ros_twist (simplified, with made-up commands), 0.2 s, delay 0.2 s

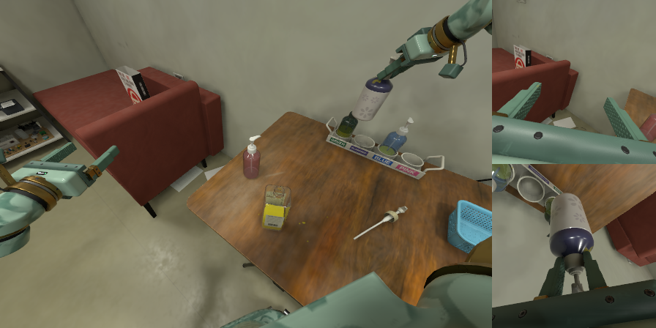R 540 -608 341, 58 -2 -82, 4 100 0, 29. L 588 215 260, 90 -42 -13, -42 -91 -2, 100. Base. Head -20 48. Camera 167 -27 556, 63 -23 -74, -34 -94 0

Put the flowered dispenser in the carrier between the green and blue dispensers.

right_twist: {linear: {x: 0.016, y: -0.188, z: -0.063}, angular: {x: 0.00, y: -0.01, z: -0.90}}
right_gripper: {position: 0.024}
left_twist: {linear: {x: 0.000, y: 0.000, z: 0.000}, angular: {x: 0.00, y: 0.00, z: 0.00}}
left_gripper: {position: 0.100}
cmd_vel: {linear: {x: 0.000, y: 0.000}, angular: {z: 0.00}}
head: {pan: 0.00, tilt: 0.00}
